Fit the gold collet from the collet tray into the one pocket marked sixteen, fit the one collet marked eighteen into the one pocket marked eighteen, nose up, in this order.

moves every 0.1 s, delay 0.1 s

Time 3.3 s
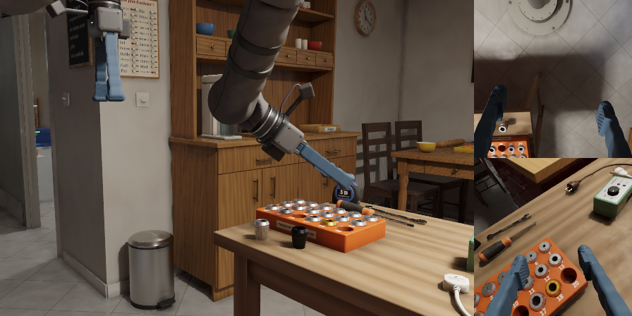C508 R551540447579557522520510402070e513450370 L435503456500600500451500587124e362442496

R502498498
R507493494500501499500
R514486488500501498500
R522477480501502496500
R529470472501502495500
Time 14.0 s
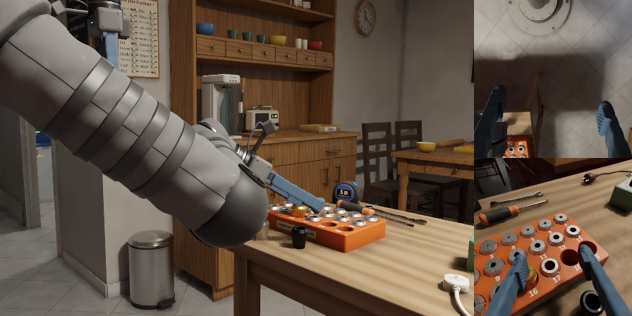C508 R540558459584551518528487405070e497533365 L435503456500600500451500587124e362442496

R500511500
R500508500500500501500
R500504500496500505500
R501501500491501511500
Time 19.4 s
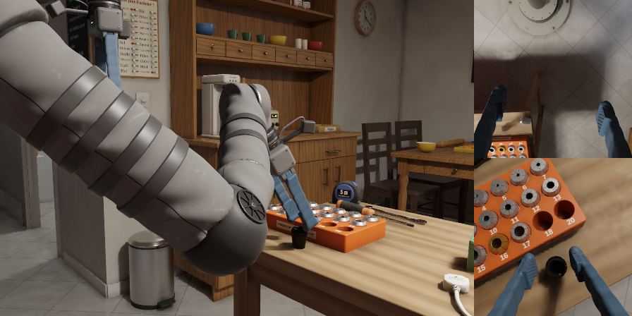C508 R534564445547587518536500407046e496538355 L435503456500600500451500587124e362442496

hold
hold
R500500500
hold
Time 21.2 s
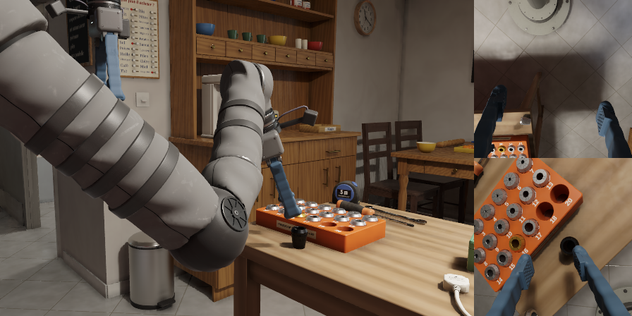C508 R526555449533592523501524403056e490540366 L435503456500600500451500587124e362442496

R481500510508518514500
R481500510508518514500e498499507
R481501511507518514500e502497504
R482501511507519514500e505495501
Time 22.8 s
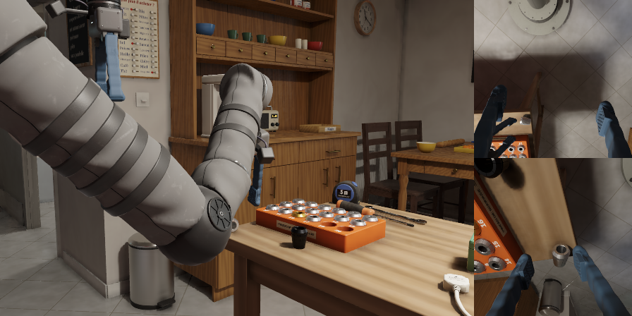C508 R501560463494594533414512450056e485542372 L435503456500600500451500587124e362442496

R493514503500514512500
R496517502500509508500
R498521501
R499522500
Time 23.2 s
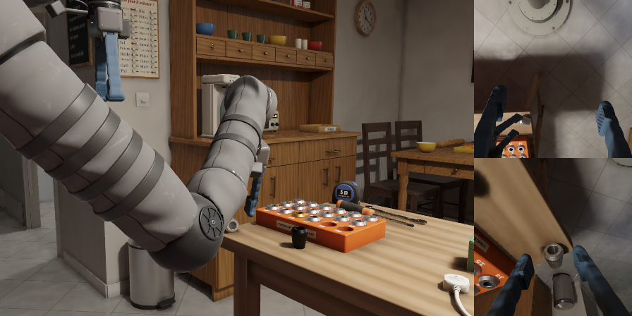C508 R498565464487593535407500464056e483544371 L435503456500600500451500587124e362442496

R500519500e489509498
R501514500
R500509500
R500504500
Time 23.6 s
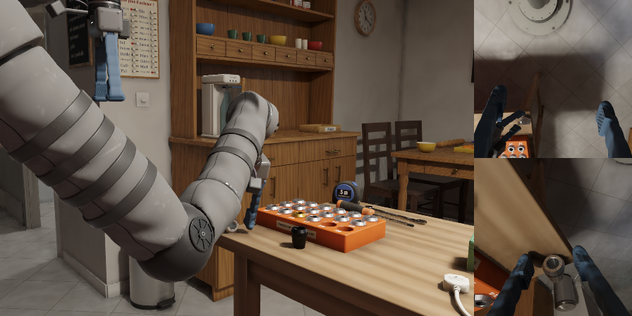C508 R498572464486593535407500464056e480547371 L435503456500600500451500587124e362442496

R500502500
hold
hold
R500500501500501500460
R499500501500501500460
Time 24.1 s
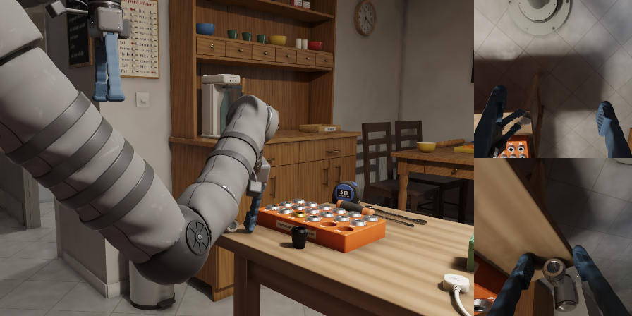C508 R498572464486593535407500464056e480547371 L435503456500600500451500587124e362442496

R499500501500500500460
hold
R500500500500500500460
R500500500500500500490
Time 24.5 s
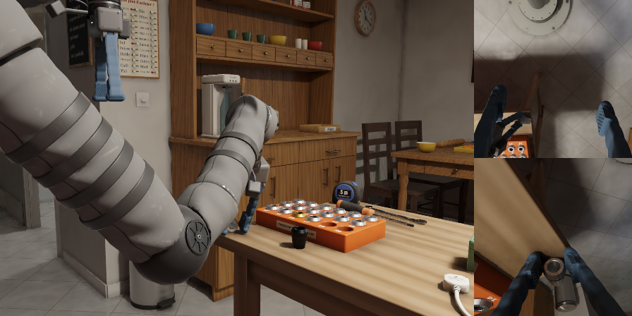C508 R498572464487593535407500464032e480547371 L435503456500600500451500587124e362442496

R500500500500500500490
R500500500500500500490
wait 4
R500495500
R501490500
R501481500
R501476500500500499500
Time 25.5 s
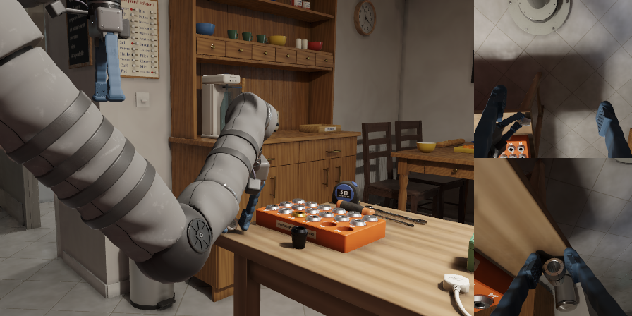C508 R498570464487593535407500464031e481546371 L435503456500600500451500587124e362442496

R502474500499497495500
R505476499497494489500e510488508
R510478498495492484500
R516480496494491481500
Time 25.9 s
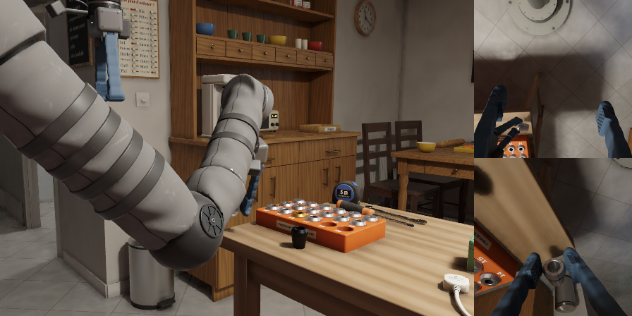C508 R500562464494595532409508460031e484542373 L435503456500600500451500587124e362442496

R520481495493490480500
R523483495492489480500e519480505
R525485495491489481500e522477503
R527487494490490481500e521477502
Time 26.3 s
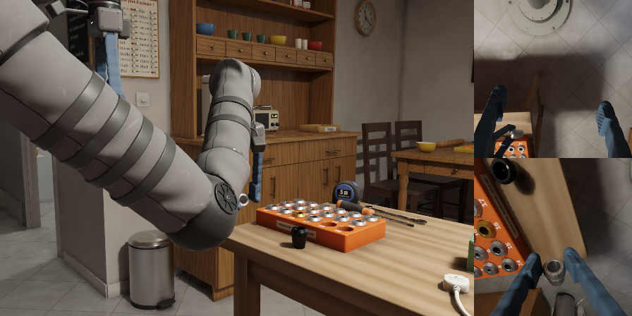C508 R507556462514596524418525448031e490536375 L435503456500600500451500587124e362442496

R527489494490490481500e523475500
R527491493489490481500e520477500
R528492493488490482500
R528492493488490483500
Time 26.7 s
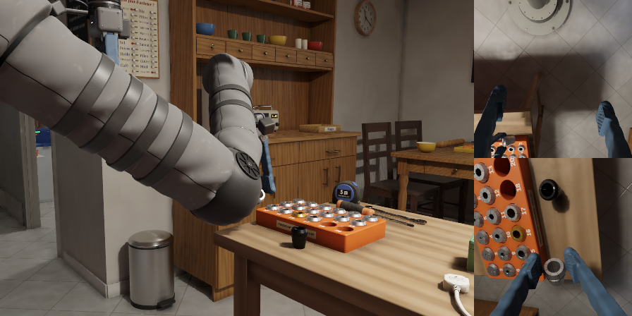C508 R516553460532593515432534435031e497528375 L435503456500600500451500587124e362442496

R528493494487490483500
R528493494486491482500
R528494493485491483500
R528494493485491483500
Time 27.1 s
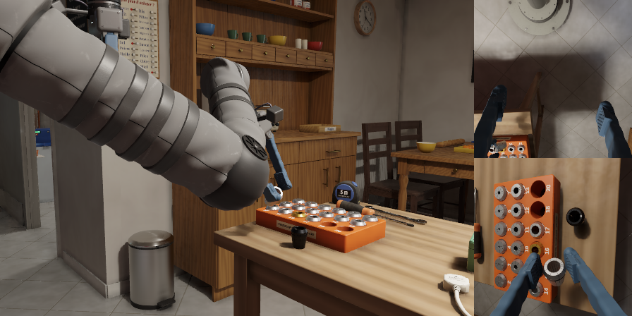C508 R526550458549587505447534423031e499524377 L435503456500600500451500587124e362442496

R528495493485491484500
R528496493484492484500
R528497494483493485500
R528498494482493485500
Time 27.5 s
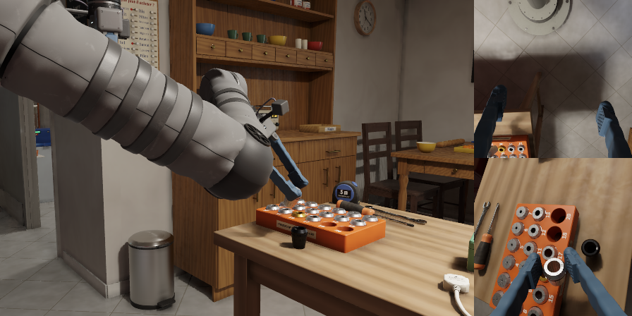C508 R535549456564576495460527412031e500521379 L435503456500600500451500587124e362442496

R528499494482493485500
R528500493482494486500
R527502493482495486500
R525504494482495487500e499495506
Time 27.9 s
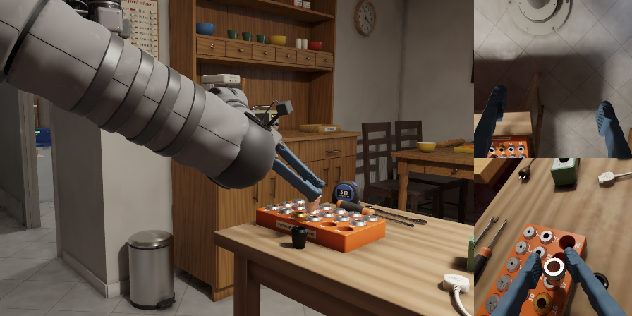C508 R545549453577562485470513405031e501518381 L435503456500600500451500587124e362442496

R519507496484496489500
R513507497488497492500
R507505498493498496500
hold
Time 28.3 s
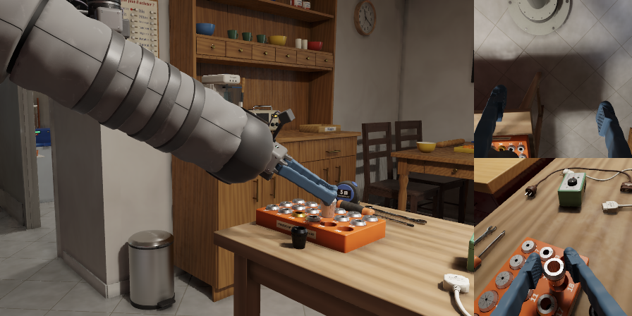C508 R550551452584551479475501403031e500517383 L435503456500600500451500587124e362442496

hold
R500500500499500500500
hold
hold
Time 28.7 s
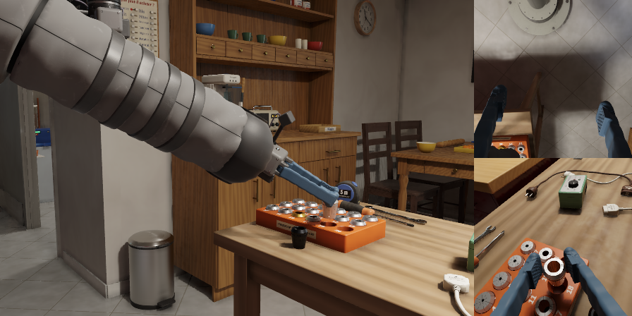C508 R550552452584550478475500403031e500517383 L435503456500600500451500587124e362442496

R499500500
hold
R499503500
R499507500
R499513501
R499519501
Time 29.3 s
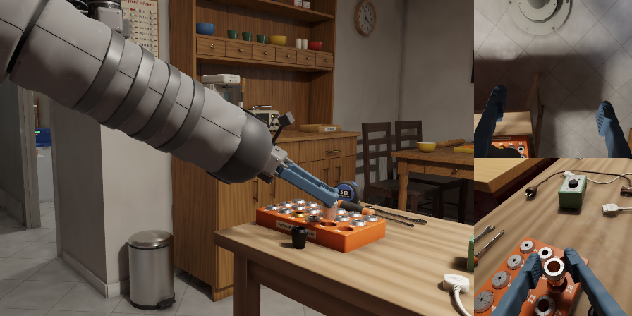C508 R550553452584550478475500403031e499518383 L435503456500600500451500587124e362442496

R500521501
R500520500
R500515500
R500512500
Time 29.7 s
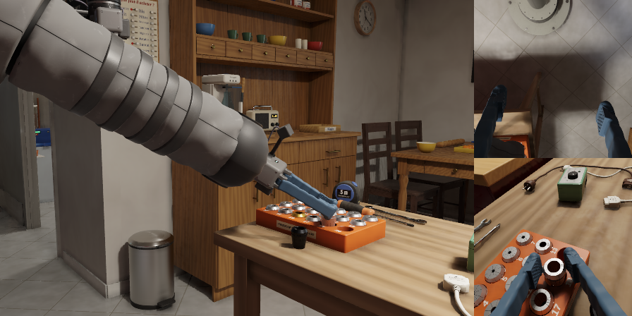C508 R550560452584550478475500403031e498519384 L435503456500600500451500587124e362442496

R500508500
hold
hold
hold
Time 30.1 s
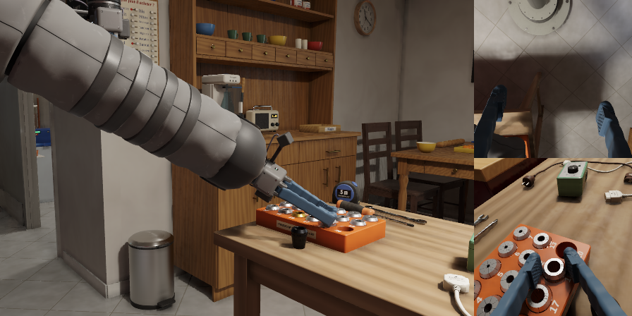C508 R550562452584550478475500403031e498520384 L435503456500600500451500587124e362442496

R500500500500500500510
R500500500500500500508
hold
hold
hold
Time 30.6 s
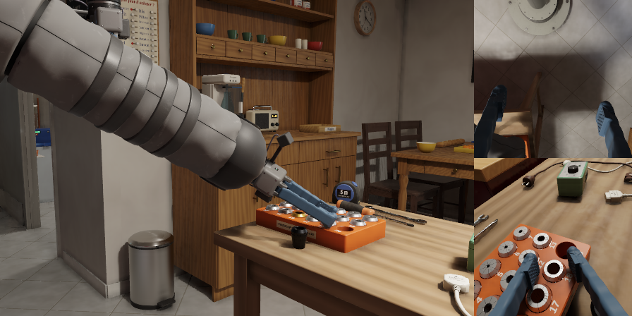C508 R550562452584550478475500403042e498520384 L435503456500600500451500587124e362442496

hold
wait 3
R500494499
R500487500
R497475501501498504500
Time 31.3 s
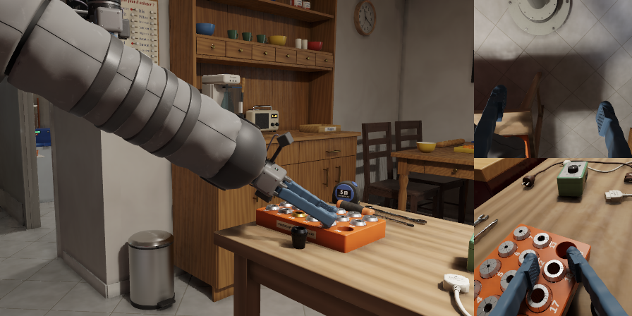C508 R550561452584550478475500403040e498520383 L435503456500600500451500587124e362442496

R493465503502495509500
R486454504503492513500e514488489
R480449506503491516500e512487492
R478454507502492515500
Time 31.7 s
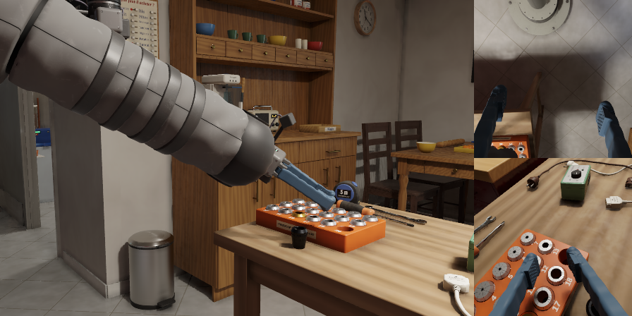C508 R547550453579559485481500402040e502516380 L435503456500600500451500587124e362442496

R480464506502493512500
R487479504501496507500
hold
R498497501
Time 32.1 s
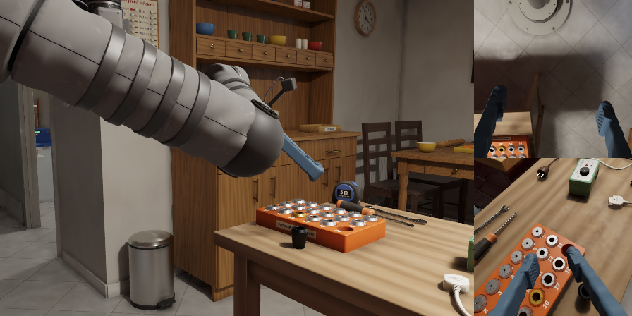C508 R541538455572569492489500401040e503515380 L435503456500600500451500587124e362442496

hold
hold
hold
hold
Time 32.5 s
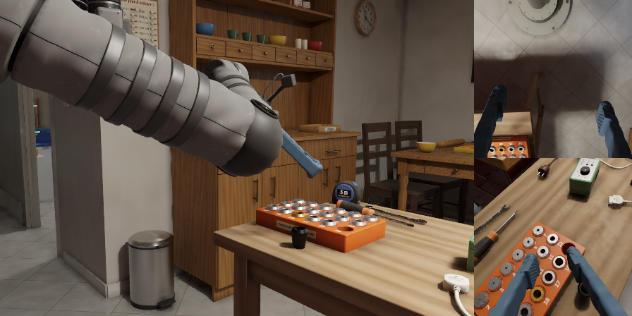C508 R541538455572569492489500401040e503515380 L435503456500600500451500587124e362442496

hold
hold
hold
hold
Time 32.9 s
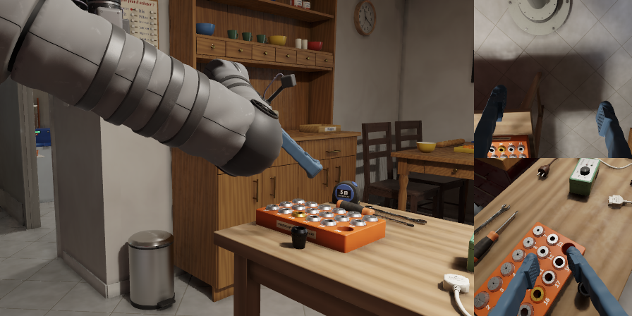C508 R541538455572569492488500401040e503515380 L435503456500600500451500587124e362442496

hold
hold
hold
hold
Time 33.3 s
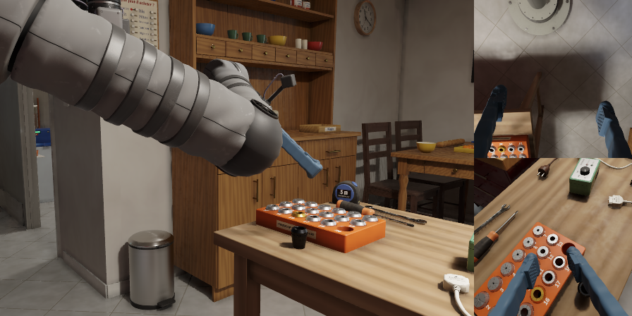C508 R541538455572569492488500401040e503515380 L435503456500600500451500587124e362442496

done
